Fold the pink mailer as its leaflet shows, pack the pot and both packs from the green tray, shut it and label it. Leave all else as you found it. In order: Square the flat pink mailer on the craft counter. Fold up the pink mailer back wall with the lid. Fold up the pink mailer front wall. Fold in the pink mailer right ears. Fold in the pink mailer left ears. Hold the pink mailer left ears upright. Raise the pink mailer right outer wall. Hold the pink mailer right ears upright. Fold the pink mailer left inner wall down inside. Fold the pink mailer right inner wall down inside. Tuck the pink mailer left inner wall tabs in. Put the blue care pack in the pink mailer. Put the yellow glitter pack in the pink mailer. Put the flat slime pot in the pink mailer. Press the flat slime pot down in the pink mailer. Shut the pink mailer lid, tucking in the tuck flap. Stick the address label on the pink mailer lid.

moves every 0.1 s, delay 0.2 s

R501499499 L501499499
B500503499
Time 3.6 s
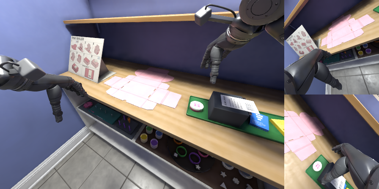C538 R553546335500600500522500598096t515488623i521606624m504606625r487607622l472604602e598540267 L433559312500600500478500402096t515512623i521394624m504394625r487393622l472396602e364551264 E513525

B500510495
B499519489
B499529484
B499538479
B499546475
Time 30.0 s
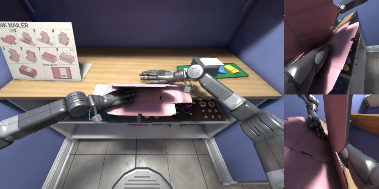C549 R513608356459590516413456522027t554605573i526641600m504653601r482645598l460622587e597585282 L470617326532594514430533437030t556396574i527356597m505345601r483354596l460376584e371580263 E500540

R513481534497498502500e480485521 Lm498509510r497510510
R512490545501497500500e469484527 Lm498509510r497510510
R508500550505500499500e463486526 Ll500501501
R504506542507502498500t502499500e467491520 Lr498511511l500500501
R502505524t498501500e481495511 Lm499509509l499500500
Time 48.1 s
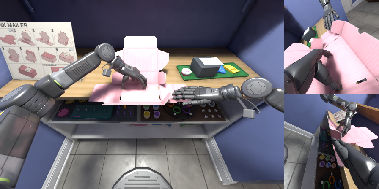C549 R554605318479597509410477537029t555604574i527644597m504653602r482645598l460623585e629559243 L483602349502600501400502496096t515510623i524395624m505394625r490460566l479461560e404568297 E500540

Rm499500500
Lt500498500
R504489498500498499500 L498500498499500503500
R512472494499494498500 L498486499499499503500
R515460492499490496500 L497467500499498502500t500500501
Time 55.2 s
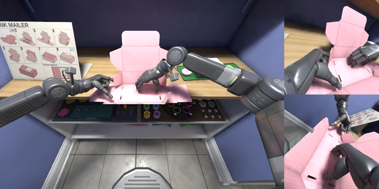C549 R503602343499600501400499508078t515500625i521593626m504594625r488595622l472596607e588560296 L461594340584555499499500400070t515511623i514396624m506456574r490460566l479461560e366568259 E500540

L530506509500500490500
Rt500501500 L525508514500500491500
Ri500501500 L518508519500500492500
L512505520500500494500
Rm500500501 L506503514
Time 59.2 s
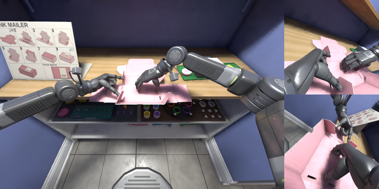C549 R502602342499600501400499508078t515500624i521593625m505594625r488595622l472596607e588560296 L461593343589546499499500400072t515514621i516398625m506456574r490460566l479461560e366567260 E500540

L490492500500500494500t500493501i500505500
L492492500500500494500t500493500i500506500
L491492500500500494500t500490500i500505500
L491491501500500493500i500506500
L493488503500500491500t500495499i500506500
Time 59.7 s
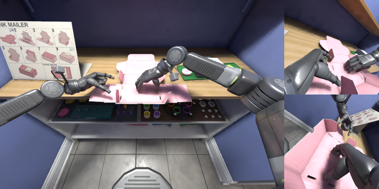C549 R502602342499600501400499508079t515500624i521593625m505594625r488595622l472596607e588560296 L453590343593537499499500400054t515500626i515406625m506456574r490460566l479461560e364570255 E500540

L496486505500500489500t500497500i500510500m500500499r500500499l500500499
L498483508500500486500i500502500m500501500r501500500l501500500
L499482510500500486500r500500501
L501487507500500490500r500500501
L501494503
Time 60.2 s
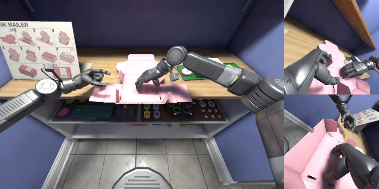C549 R503602342499600501400499508079t515500624i521593625m505594625r488595622l472596607e588560296 L451582346598518499499500400044t516494625i515414625m506457574r490460566l479461560e366577254 E500540

hold
L501499500
hold
L504501507494501501500
L508503519483501502500
L512504530475501503500e511473537
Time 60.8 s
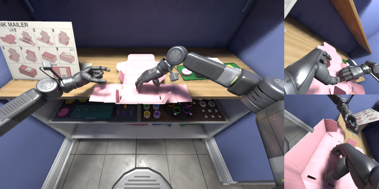C549 R503602342499600501400499508079t515500624i521593625m505594625r488595622l472596607e588560296 L451580347599514499499499400045t516494625i515413625m506457574r490460566l479461560e367578256 E500540

L513506535472501504500e517473542
L514507535472500504500e523477543
L516507532472500504500
L520508526478500504500
L525509516489500502500
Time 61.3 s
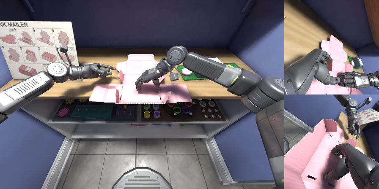C549 R502602342499600501400499508079t515500624i521593625m505594625r488595622l472596607e588560296 L457584363598516490498457410045t515494625i515413625m506457574r490460566l479461560e377567276 E500540

L526509504496500501500
L521509495
L514504489503499499500
L506497484510498497500
L502492480515497496500
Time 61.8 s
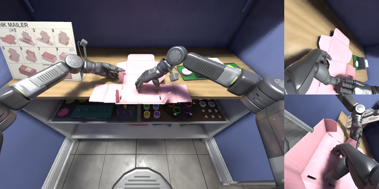C549 R502602342499600501400499508079t515500624i521593625m505594625r488595622l472596607e588560296 L468589367598517487499443418045t515494625i515413625m506457574r490460566l479461560e383567282 E500540

L500492479517497495500
L500493478515498494500m500499500
L500495478513498494500
L501497479510498495500
L501499479507499497500i498501500
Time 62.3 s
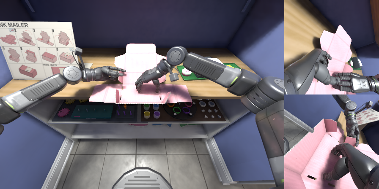C549 R502602342499600501400499508079t515500624i521593625m505594625r488595622l472596607e588560296 L468585357599511495499465406045t515494625i516411625m506457574r490460566l479461560e374572271 E500540

L501500480502500499500e491496488
L500502480497501500500i497502500
L501505480493501500500
L501507481490500500500
L501508486490500500500
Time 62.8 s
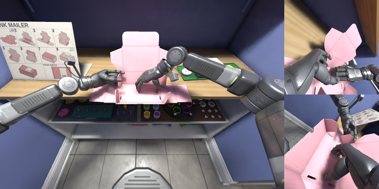C549 R502602343499600501400499508078t515500624i521593625m505594625r488595622l472596607e588560296 L468584348600508497499472404045t516494625i516413626m506456574r490460566l479461560e370571265 E500540

L500507493
Li496495499
L501506501i495493499
Li495492499
R503507499t501500500 L501506501i495491499
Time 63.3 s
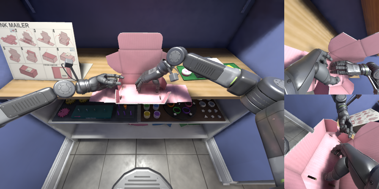C549 R502602343499600501400499508078t515500624i521593625m504594625r488595622l472596607e588560296 L468584343600507496499465406042t515494625i516418626m506456574r490460566l479461560e368567264 E500540

R502493499 Li495490498
R500475499t501504500i500496500m500496500r500498500l500496502 Li495489498
R495453496t500507501i500496501m500498500r500495500e496474503 Li495488498
R492443490500500501500t500517501i500491501m500496500r500493500l501494502e496469502 Li494487498
R491452476500500505500t500502500i500497500r500499500l501500500
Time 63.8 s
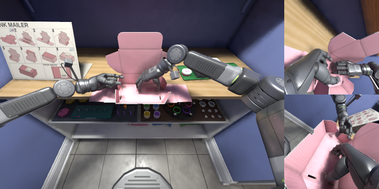C549 R502596342500600500400500508074t515502624i521591625m504592625r488594622l472594608e587555296 L468584343600507496499466406043t515494625i516417626m506456574r490460566l479461560e368567263 E500540

R491469460500499510500t500501499i500497499m500495500r500496500l500496501 Li494488497
R492486445500499514500i500498500m500495500r500495500l500496500
R492497434501499517500t500503500i500495500m500495500r500495500l500494501e538515476 Li494488497
R493506431501498518500m500495500r500495500l500496500e538519473
R493512435500498518500t500506500m500499500r500496500e531521474 Li494489497
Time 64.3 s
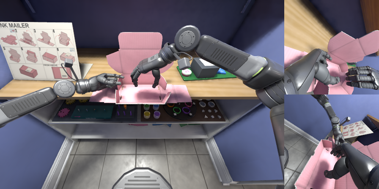C549 R497579324485599501401485507062t515509624i521585625m504586625r488586622l473587609e598554290 L468584343600507496499466406045t516494625i515413626m506456574r490460566l479461560e368567264 E500540

R494521451500499513500t501514499i500494500m500497500
R495530465499499508500t500501500i500498500m500499500
R497540482499499504500i500501500m500498500
R499545495t499493500 Lm500501500
R500531510
